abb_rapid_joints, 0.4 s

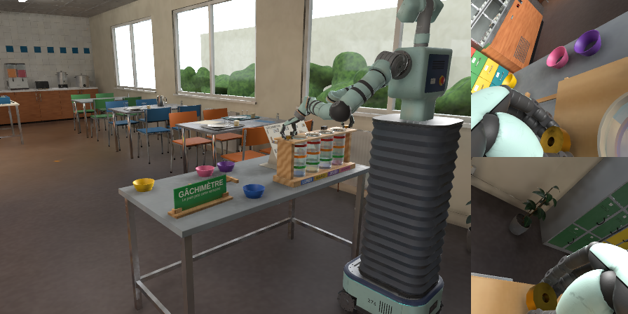R joints 69 20 -83 61 133 -137 -125, 443 -136 264, 0 0 -100, -61 -79 0, 20, tips 13 23 104, 17 57 105, 3 54 104. L joints 13 49 -22 103 45 -95 96, 450 392 263, 0 1 -100, -79 -61 0, 21, tips 14 -23 104, 17 -58 105, 4 -57 105. Torso joints 450. Base. Camera -754 1767 621, 74 -62 -25, -64 -77 -1
T_ROB_R: MoveAbsJ [69.3,20.4,-82.7,60.6,132.7,-137.5,-125.1], vmax, fine, tool0;
T_ROB_R: g_MoveTo 20.0;
T_ROB_R: Set_thumb [12.5,23.0,104.0];
T_ROB_R: Set_index [17.4,56.8,104.9];
T_ROB_R: Set_middle [3.4,54.4,104.3];
T_ROB_L: MoveAbsJ [13.1,48.5,-21.6,103.1,44.6,-95.3,96.3], vmax, fine, tool0;
T_ROB_L: g_MoveTo 21.5;
T_ROB_L: Set_thumb [13.7,-23.1,104.1];
T_ROB_L: Set_index [17.1,-57.7,105.0];
T_ROB_L: Set_middle [3.6,-56.7,104.7];
Set_torso [450.4];
Set_base [0.0,0.0,0.0];

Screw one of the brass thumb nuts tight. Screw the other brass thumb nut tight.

T_ROB_R: MoveAbsJ [68.9,22.6,-80.9,48.9,147.7,-125.3,-102.4], vmax, fine, tool0;
T_ROB_R: g_MoveTo 6.2;
T_ROB_R: Set_thumb [14.0,33.9,101.0];
T_ROB_R: Set_index [17.4,49.3,103.0];
T_ROB_R: Set_middle [3.4,51.7,103.4];
T_ROB_L: MoveAbsJ [13.9,66.6,-30.4,98.2,66.5,-50.1,32.7], vmax, fine, tool0;
T_ROB_L: g_MoveTo 6.5;
T_ROB_L: Set_thumb [13.6,-40.0,98.7];
T_ROB_L: Set_index [17.4,-46.9,101.9];
T_ROB_L: Set_middle [3.2,-52.5,102.8];
